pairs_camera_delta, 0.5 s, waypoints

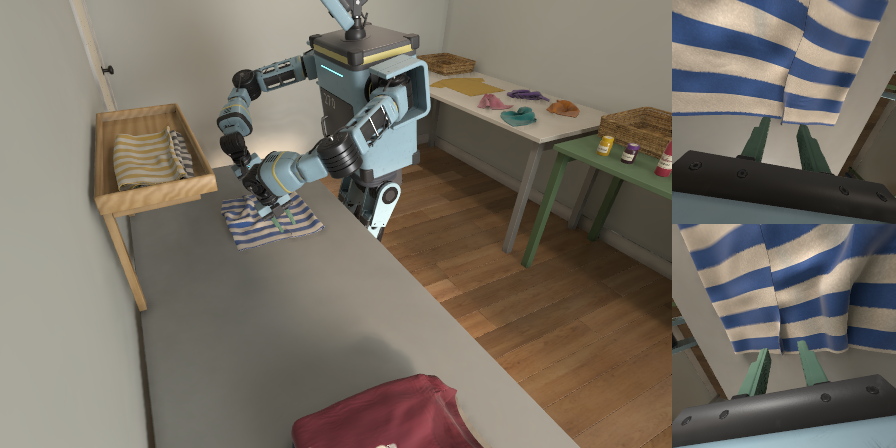R -305 -155 1590, 34 67 66, -82 55 -14, 37. L -168 2 1354, 35 67 66, 83 -54 12, 37. Base. Camera 1611, 0 -83 -56

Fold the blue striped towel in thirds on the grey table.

R: position x=-38 y=-16 z=-33 rotation rx=-3.6 ry=-4.1 rz=+6.1 grip=+3 | L: position x=-39 y=-16 z=-34 rotation rx=-3.6 ry=-4.3 rz=+6.3 grip=+3 | base forward=+0 left=+0 turn_left=+0.0
